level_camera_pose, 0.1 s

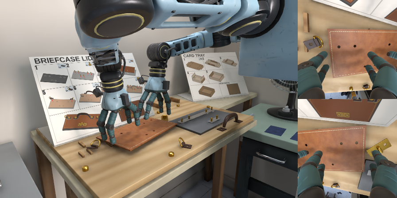R 18 242 716, -8 99 -11, 66 13 74, 112, tips 19 -66 131, 19 66 131, -19 66 131, -19 -66 131. L -88 250 584, 11 98 14, 60 -18 78, 93, tips 19 55 131, 19 -54 131, -19 -55 131, -19 55 131. Base. Camera 314, 0 26 97, 100 1 0
R505560429492599489566513574112t500500500i500500500m500500500r500500500 L478562396511598514560482578093t500500500i500500500m500500500r500500500 B500500500

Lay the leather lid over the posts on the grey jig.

R503562428491599488560515578112t500499500i500501500 Lt500500499
